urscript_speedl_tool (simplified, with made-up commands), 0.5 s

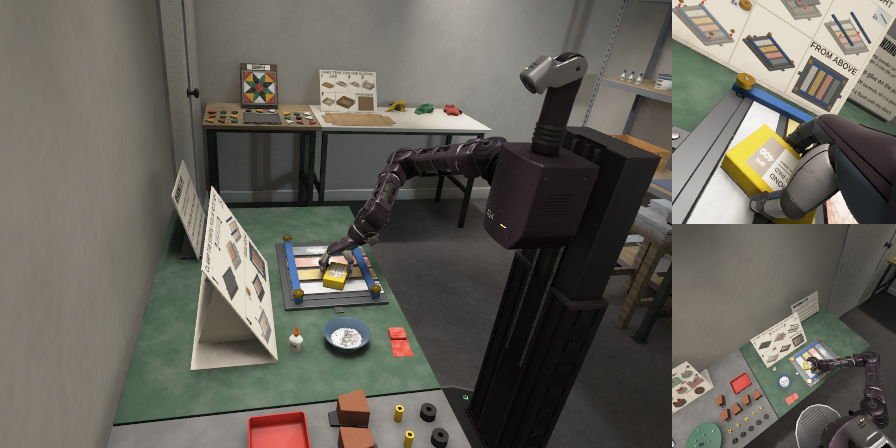R 52 722 1080, -1 98 -19, -100 -1 2, 53, tips 19 5 104, 16 72 105, 3 70 104, -11 67 102, -23 67 92. Base. Camera 765, 3 46 89, 100 -7 0

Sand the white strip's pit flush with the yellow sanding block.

speedl(in_tool([-0.007, -0.023, 0.001, 0.00, 0.00, 0.00]), a=5)
rq_move(133)
set_thumb([0.000, 0.000, 0.000])
set_index([0.000, 0.000, 0.000])
set_middle([0.000, 0.000, 0.000])
set_ring([0.000, 0.000, 0.000])
set_little([0.000, 0.000, 0.000])
set_base([0.000, 0.000, 0.000])
